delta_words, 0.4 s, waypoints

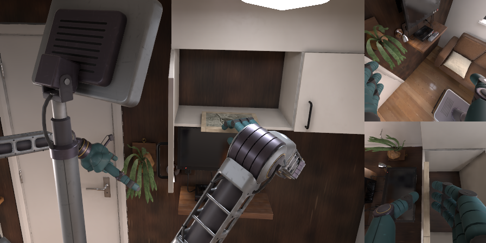R 232 547 1345, -46 2 89, 0 -100 2, 40, tips 0 -35 232, 37 33 235, 0 33 235, -37 33 234. L -264 769 1353, 61 71 36, 56 -5 -83, 202, tips 0 147 212, 37 -144 216, 0 -144 217, -37 -144 216. Camera 2128, 1 34 94, 100 -1 0

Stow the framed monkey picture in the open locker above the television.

R left 28 down 24 near 25 tipnear 3 cw 2 tipright 2 open 1t500500500i500500500m500500500r500501500 L left 1 away 1 tipaway 0t500500500i500500500m500499500r500500501
